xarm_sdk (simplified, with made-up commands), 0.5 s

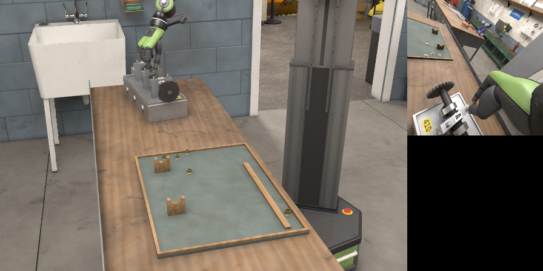R 395 -564 1047, 0 1 -100, 94 -35 -1, 1, tips 16 36 124, 16 59 126, 7 45 62, -11 43 56. Base. Camera 1933 97 1562, -86 -27 -43, -29 96 -1
arm.set_servo_cartesian([395.4, -564.2, 1046.9, -179.6, -0.7, 69.6])
arm.set_gripper_position(7)
arm.move_thumb(16.4, 36.3, 123.9)
arm.move_index(15.6, 59.3, 125.7)
arm.move_middle(6.5, 44.8, 62.3)
arm.move_ring(-10.8, 43.2, 56.1)
base.move(0.0, 0.0, 0.0)

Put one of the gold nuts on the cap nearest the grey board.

arm.set_servo_cartesian([394.7, -563.4, 1033.3, -179.5, -0.8, 69.6])
arm.set_gripper_position(2)
arm.move_thumb(17.2, 46.5, 120.9)
arm.move_index(17.8, 47.7, 121.6)
arm.move_middle(6.5, 44.8, 62.2)
